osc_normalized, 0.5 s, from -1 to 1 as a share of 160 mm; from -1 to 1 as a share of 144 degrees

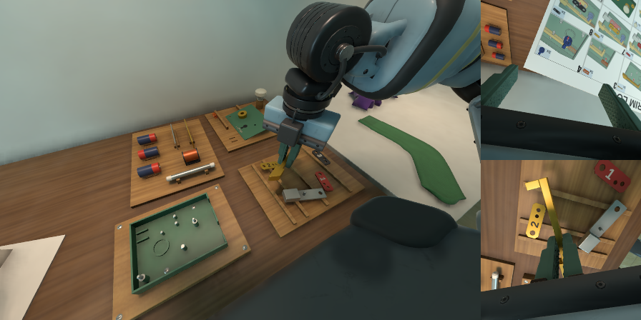R 392 -231 82, 0 0 -100, -89 -46 0, 7. L 397 300 317, 41 0 -91, 0 100 0, 110. Base. Head -27 48. Camera 229 -36 338, 60 -31 -74, -45 -89 0

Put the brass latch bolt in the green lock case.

[0.006, 0.382, 0.028, -0.002, 0.001, 0.287, 0.99, 0.000, 0.000, 0.000, 0.000, 0.000, 0.000, -1.00, 0.000, 0.000, 0.000, 0.000, 0.000]
